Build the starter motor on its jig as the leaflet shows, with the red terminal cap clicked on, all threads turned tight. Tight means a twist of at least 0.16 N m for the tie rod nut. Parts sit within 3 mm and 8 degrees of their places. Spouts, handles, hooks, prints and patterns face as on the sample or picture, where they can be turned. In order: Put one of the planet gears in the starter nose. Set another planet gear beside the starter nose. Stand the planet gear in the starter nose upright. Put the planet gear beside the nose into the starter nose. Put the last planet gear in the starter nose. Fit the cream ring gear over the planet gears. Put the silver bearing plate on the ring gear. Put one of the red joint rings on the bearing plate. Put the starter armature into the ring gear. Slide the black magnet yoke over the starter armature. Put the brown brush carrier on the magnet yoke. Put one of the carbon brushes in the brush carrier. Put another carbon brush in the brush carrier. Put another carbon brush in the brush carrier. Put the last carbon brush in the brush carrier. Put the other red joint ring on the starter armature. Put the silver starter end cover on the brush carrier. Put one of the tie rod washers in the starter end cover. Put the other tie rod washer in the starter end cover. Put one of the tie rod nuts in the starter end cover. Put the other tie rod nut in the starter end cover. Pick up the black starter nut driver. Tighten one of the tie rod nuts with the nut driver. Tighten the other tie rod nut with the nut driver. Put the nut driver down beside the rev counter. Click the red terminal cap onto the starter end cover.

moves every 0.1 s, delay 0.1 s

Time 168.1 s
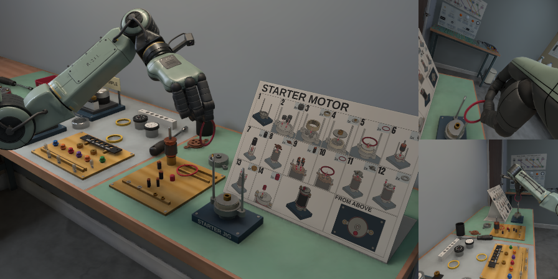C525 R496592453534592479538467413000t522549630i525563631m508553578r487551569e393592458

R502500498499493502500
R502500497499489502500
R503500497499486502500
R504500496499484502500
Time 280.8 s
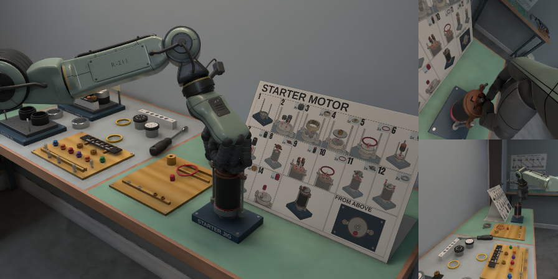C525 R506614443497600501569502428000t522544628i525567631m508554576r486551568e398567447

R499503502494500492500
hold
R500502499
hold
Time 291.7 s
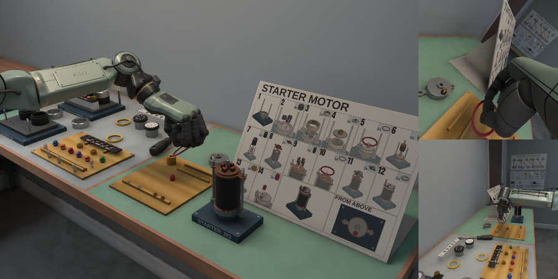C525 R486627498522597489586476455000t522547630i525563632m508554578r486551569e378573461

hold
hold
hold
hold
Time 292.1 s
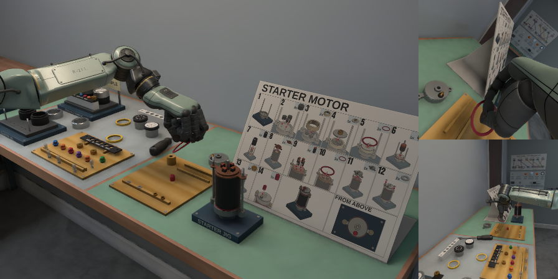C525 R486625498521597489586476455000t522547630i525563632m508554578r486551569e378573461

hold
R502494496500498500500
R505486492500497500500
R507478487500495500500
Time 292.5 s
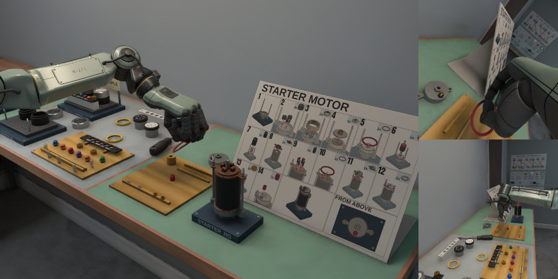C525 R487624497522597489587476456000t522547630i525563632m508554578r486551569e378574461

R509472483500493500500
R510469481500492500500
R510468480500492500500
R511470479500491500500
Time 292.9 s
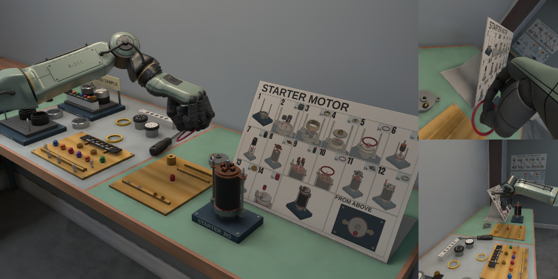C525 R491611490523597491591476466000t522547630i526563632m508554578r486551569e377575455

R513473476500490500500
R515478472500488500500
R516483469500487500500
R516487467500487500500
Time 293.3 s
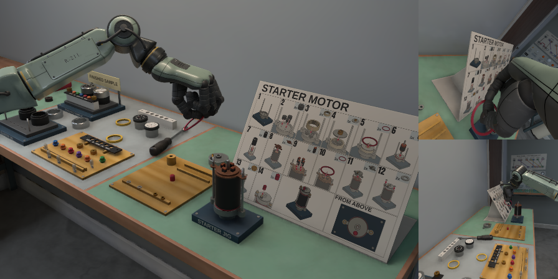C525 R496601481523597495595476480000t522547630i526563632m508554578r486551569e378576451

R516491467500487500500
R516494468500487500500
R516496469500487500500
R515499472500489500500
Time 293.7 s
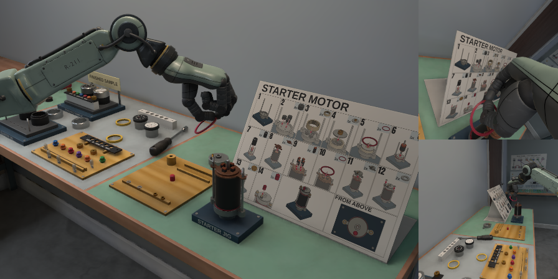C525 R503596466523597500597477499000t522547630i526563632m508554578r486551569e381575445

R515502474500490501500
R514504475500490501500
R514504475500490501500
R512504479500492501500
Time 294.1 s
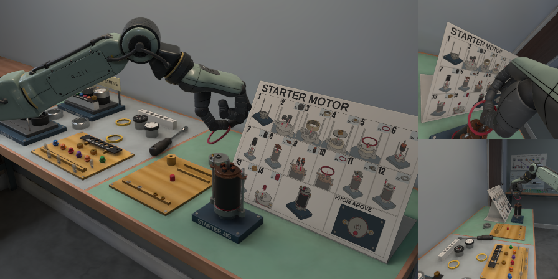C525 R510597455522598503596478516000t522547630i526563632m508554578r486551569e387573439

R509502485499494501500
R504501492
R500500498500499500500
hold
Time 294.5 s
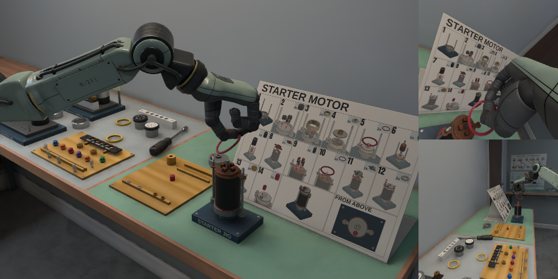C525 R514598448520598505595480525000t522547630i526563632m508554578r486551569e392571436

hold
hold
hold
hold
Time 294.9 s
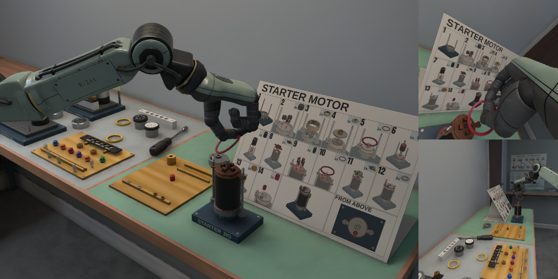C525 R514598448520598505595479525000t522547630i526563632m508554578r486551569e392571436

R500503500502502500500
R500506500503503500500
R500508500504504500500
R500508500505504500500
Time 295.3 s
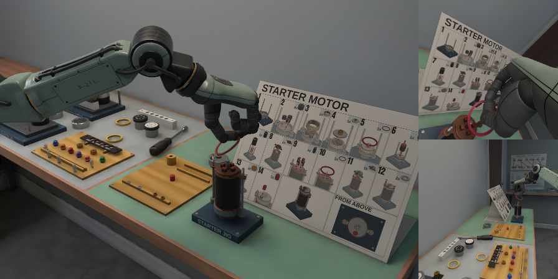C525 R514599448520598507595479523000t522547630i526563632m508554578r486551569e391571436

R500510500504504500500
R500511500503503500500
R499511501502502499500
R499512500
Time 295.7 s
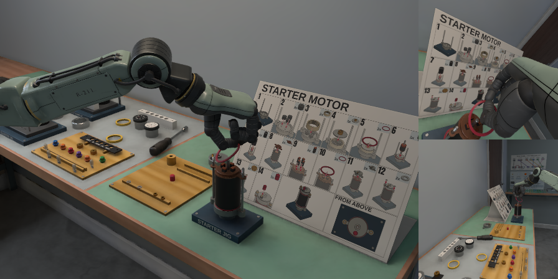C525 R514604448520597512596478516000t522547630i526563632m508554578r486551569e390572436

R499512500500500499500
R499510499
R499506499
R500502500
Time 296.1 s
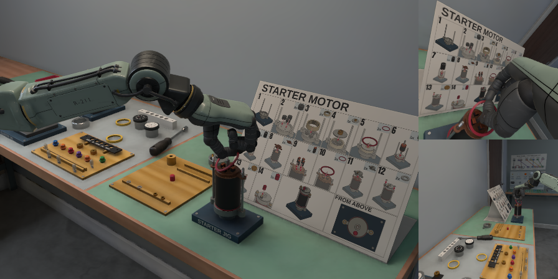C525 R513609448522597512596477515000t522547630i526563632m508554578r486551569e388573436

hold
hold
hold
hold
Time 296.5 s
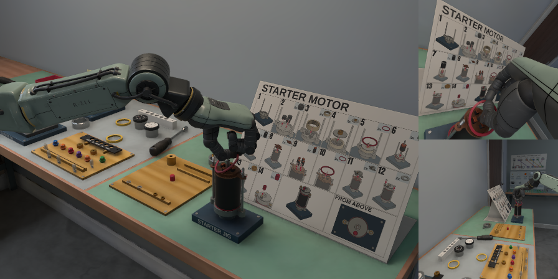C525 R513609448522597512596477515000t522547630i526563632m508554578r486551569e388573436

R498501501
R497502502
R499503501500500501500
R501502500500500502500
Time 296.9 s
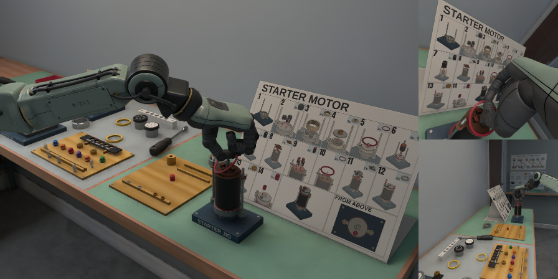C525 R513610449522597512596477515000t522547630i526563632m508554578r486551569e387573436

R502501500500500503500
R502501500499500504500
R501501501499500504500
R501500501499499504500
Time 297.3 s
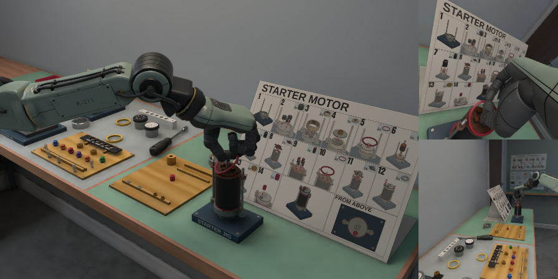C525 R513610449518598512597481515000t522547630i526563632m508554578r486551569e389572436

hold
hold
hold
hold
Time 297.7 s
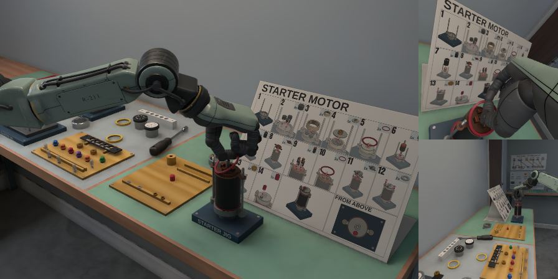C525 R513610449514598511597484516000t522547630i526563632m508554578r486551569e392571436

R500501500500500503500
R501502501499500506500
R502501501499500507500
R502501501499499508500
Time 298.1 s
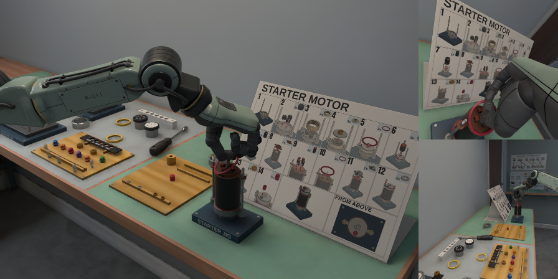C525 R513611449508599510598490516000t522547630i526563632m508554578r486551569e395569436

R502502501499499509500
R502501500498499510500
R502501500498499510500
R502502501498499511500
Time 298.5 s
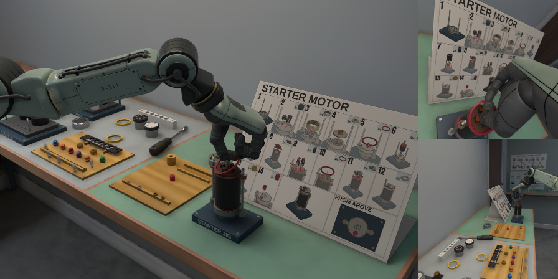C525 R514612449496600508598502517000t522547630i526563632m508554578r486551569e402566436

R502503501498499512500m500500501r500500501
R503503501498499511500
R503503500498499511500
R502503500498499511500
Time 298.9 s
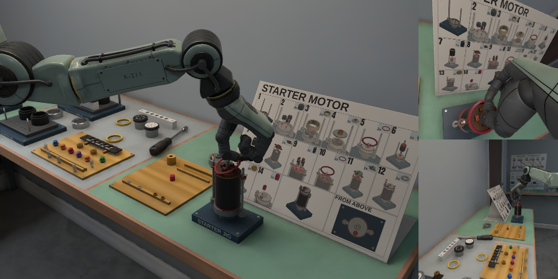C525 R514613449479598505596519519000t522547630i526563632m508554578r486551570e412559437

R502503500498499511500
R502503501498499511500t501504498
R502503501498499509500r500499501
R501502500498500506500m500499501
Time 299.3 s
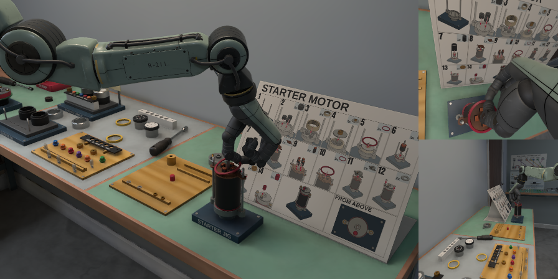C525 R514614449463593502591536519000t522547630i526563632m508554579r486551570e423549438

R500500500499500503500
Rt501505497m500500499r500500499
hold
Rr500501499
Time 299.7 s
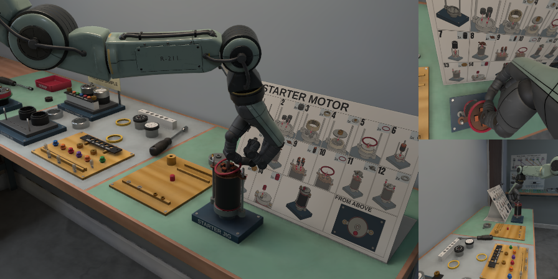C525 R514614449457590500589542519000t522547629i526563632m508553579r486550570e427544438

hold
hold
hold
R500500500
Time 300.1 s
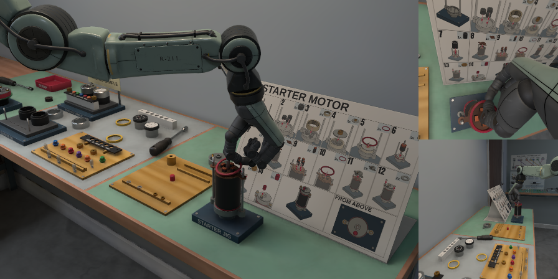C525 R514615449457590500589542519000t522547629i526563632m508553578r486551570e427544438

hold
R500500500499500500500
R500500501497500500500
R500500501496500499500
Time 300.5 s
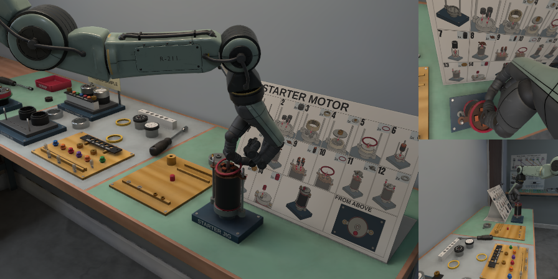C525 R514615449457590499589542518000t522547629i526563632m508553578r486551570e427544439

R499500501495500499500
R499500501495500499500
R500499501496500499500
R500500500497500500500
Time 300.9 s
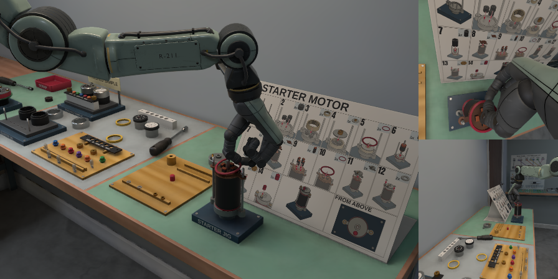C525 R514615450458591494589542516000t522547629i526563632m508553578r486551570e426545440

R500500500
hold
hold
R501500500
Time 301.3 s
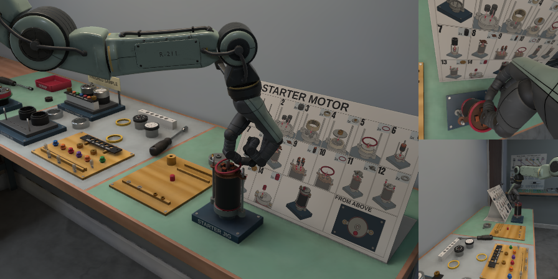C525 R514615450458591491589542515000t522547629i526563632m508553578r486551570e426545441

R502501501t501501498i500499498m500499503r500499502
R502501501t500496499i499505499m500500507r500498507
R502501500t500493499i498509499m500500507r500497508
Rt500493500i498509500m500500504r500499507
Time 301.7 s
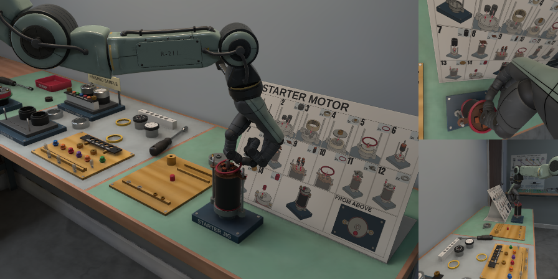C525 R515615450458590491589543515000t522546629i525564631m508553581r486550572e427544441

R501500500t500496500i499505500m500500503
Rm500500503
hold
Rm500500502
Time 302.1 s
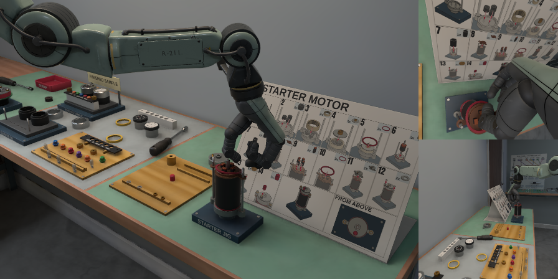C525 R515615450458591491589543515004t522540628i524573631m508553587r486549579e427543441

Rm500500502
R500499500
R500492500
R500484500
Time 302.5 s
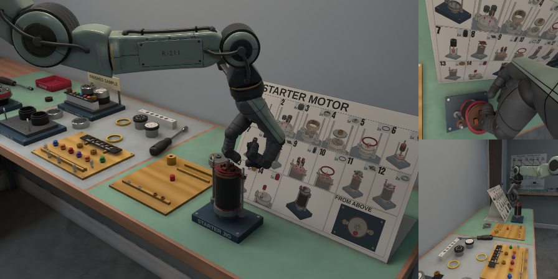C525 R515615450458590491589543515004t522540628i524573631m508553589r486549579e427544441

R500482500
R499483500
R499490500
R500497500
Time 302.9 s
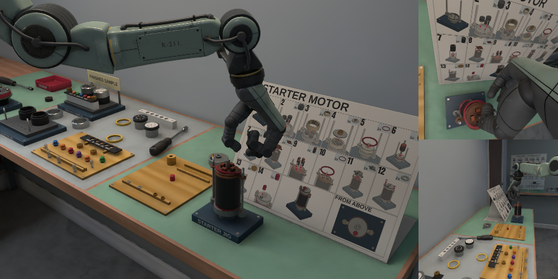C525 R515607450459591491590542515004t522540628i524573631m508553589r486549579e427544441

hold
hold
Ri500500501
Rt501496506i499507508m499500505
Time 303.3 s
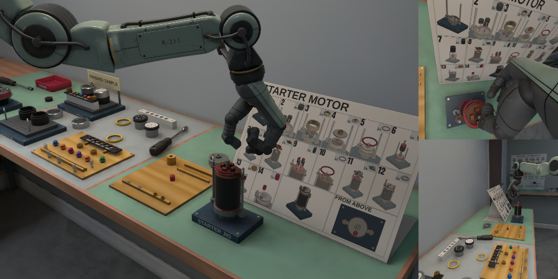C525 R515607450458591491589542515004t522540628i524573631m508553589r486549579e427544441

Rt500484516i499522518m498505526
Rt501466520i502539518m497532551
Rt497456513i504539509m500558551
Rt499468504i506526500m502565530
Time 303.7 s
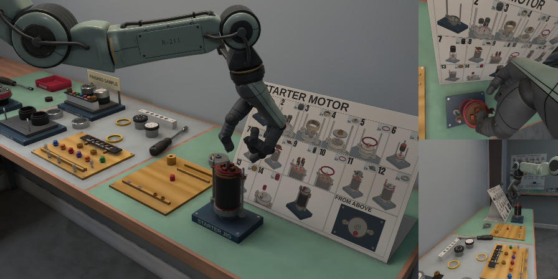C525 R515607450458591491589542515037t523522645i523598650m506559620r486549579e427544441

Rt498483498i506510498m502536508
Rt499493498i504504499m501519500
hold
hold
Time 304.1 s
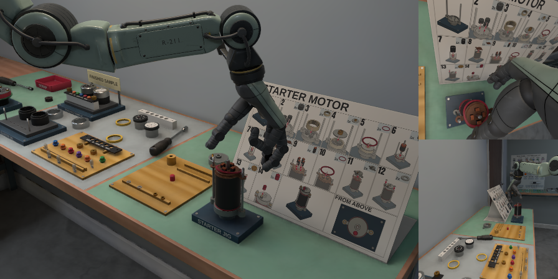C525 R515607450458591491589543515113t520490648i530624650m508620650r486549579e427544441

hold
hold
hold
hold
hold
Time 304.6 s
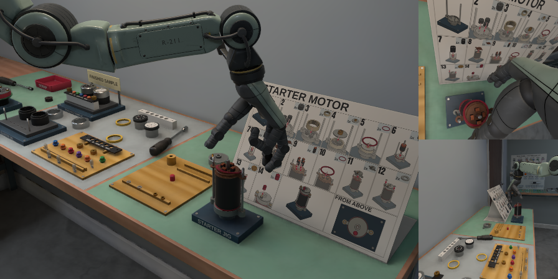C525 R515607450458591491589542515115t520488647i531625649m508625650r486549579e427544441

hold
hold
R499500499500497499500
R498500499500493499500
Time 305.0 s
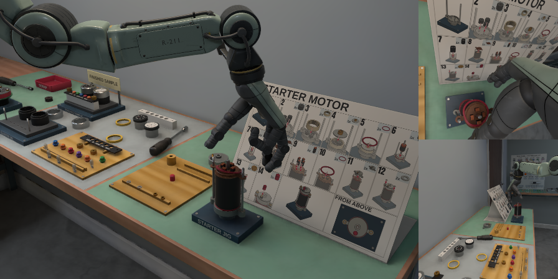C525 R515607450458591491589542515115t520488647i531625649m508625650r486549579e427544441

R496499499501489498500
R495498498501487497500
R494499498501486497500
R494500498501485498500
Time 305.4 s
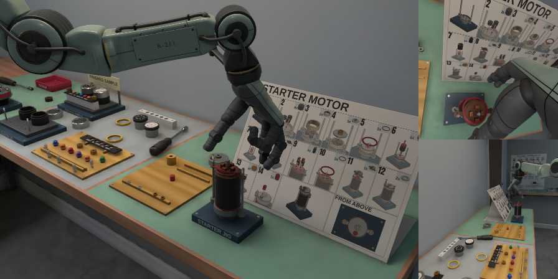C525 R513607449464592485587539531115t520488647i531625649m508625650r486549579e423548440

R495499498502485498500
R495500497502486498500
R494500497502486498500
R494499498502485498500
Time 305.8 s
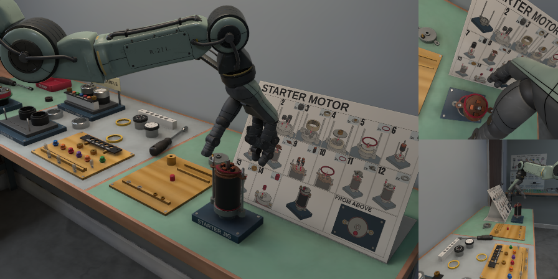C525 R512607448470594480580535548115t520488647i531625649m508625650r486549579e421550439

R494499498502485498500
R495499497502486498500
R495500497502486499500
R495500497503485499500
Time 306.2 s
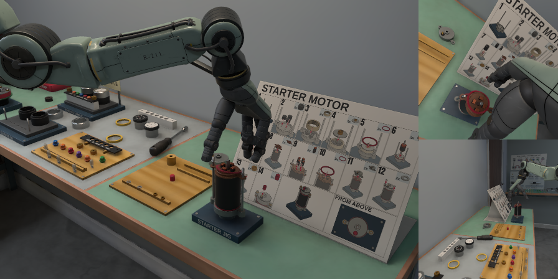C525 R509606446480595477566531568115t520488647i531625649m508625650r486549579e419552436

R494500497503486499500
R494501497502487499500
R495509497502490499500
R497518497501494500500
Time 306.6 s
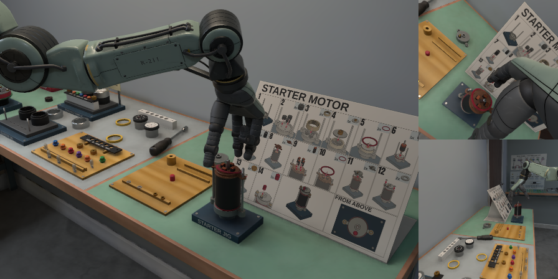C525 R507607445486596477552527581115t520488647i531625649m508625650r486549579e419553435

R498520497
R499516498500499500500
R499510499
hold
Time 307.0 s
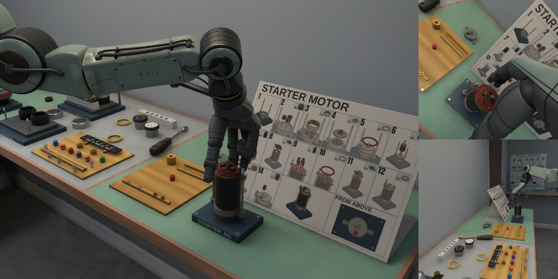C525 R506614444487596477548526584115t520488647i531625649m508625650r486549579e418553434

hold
hold
hold
hold
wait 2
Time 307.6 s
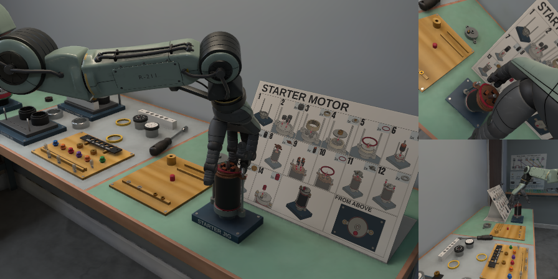C525 R506615444487596477548526584115t520488647i531625649m508625650r486549579e418553434

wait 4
R498500499500501499500
R496500498499502498500
R495500497499502498500
R496499497499502498500
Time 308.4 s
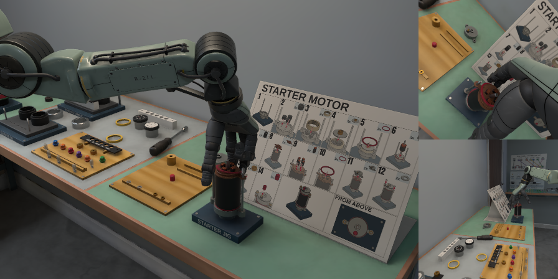C525 R505615443489597477550526583115t520488647i531625649m508625650r486549579e416555434

R496499497499502498500
R497498497499501498500
R498497498
R500496499
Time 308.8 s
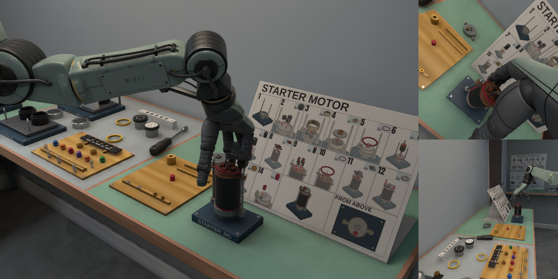C525 R504614442491597476552525582115t520488647i531625649m508625650r486549579e412558434

R500495500
R500495500
R500495500
R500495499
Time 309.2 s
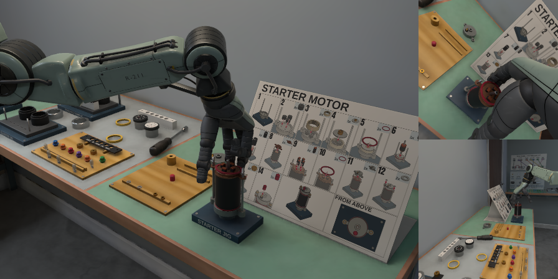C525 R504612442491597476552525582115t520488647i531625649m508625650r486549579e412558434

R500496499
R500497500
R500498500
R499498500
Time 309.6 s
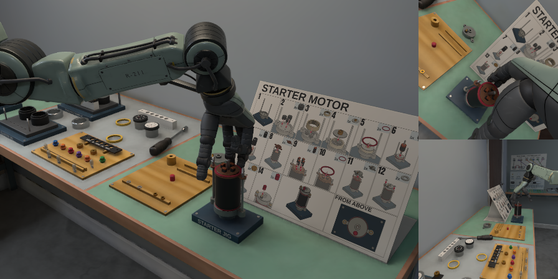C525 R504611442491597476552526582115t520488647i531625649m508625650r486549579e413558434

hold
hold
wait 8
R502498502
R504496504500501500500
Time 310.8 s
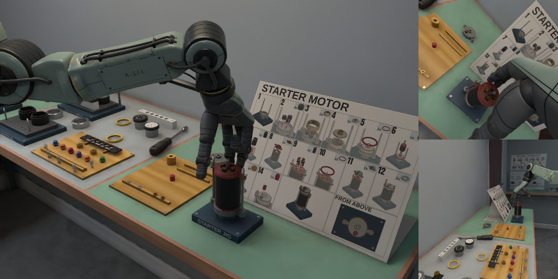C525 R504610442491597476552526582115t520488647i531625649m508625650r486549579e413558434

R503492503502503500500
R500487501505505499500
R499482500507506498500
R498481499507507499500
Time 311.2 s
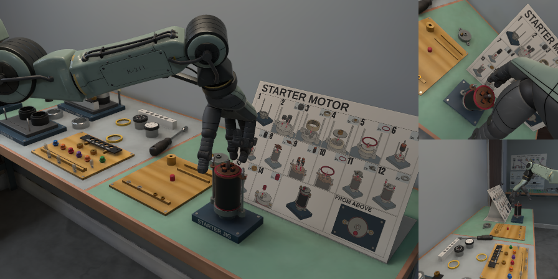C525 R505607443491597479556522580115t520488647i531625649m508625650r486549579e413558433

R499485499506506499500
R500490500504504499500
hold
R500499500
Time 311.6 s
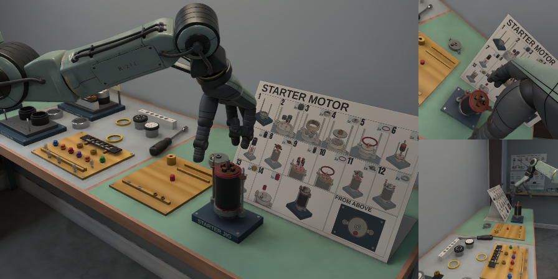C525 R504600443492599489563514576115t520488647i531625649m508625650r486549579e411559431

hold
hold
hold
hold
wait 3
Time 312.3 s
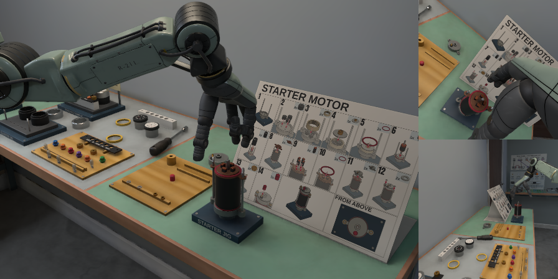C525 R504600443491599489563514576115t520488647i531625649m508625650r486549579e411559431

hold
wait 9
R500493506501502500500t500507501i500498501m500497500
R501485513501504500500t500511501i500494501m500494500
R502475521501506499500t500513501i500491500m500491500
